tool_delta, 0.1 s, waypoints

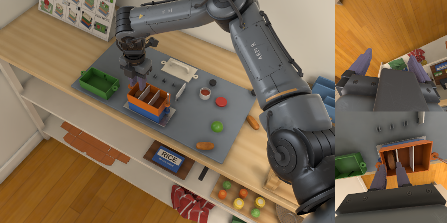R -83 811 680, 2 100 0, 87 -2 -50, 27. L -17 903 -25, 0 100 0, -32 0 95, 94. Base. Camera 1794, 2 82 57, 100 -2 0

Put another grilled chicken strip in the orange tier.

R499511443501499500500 L500500500 B500500500
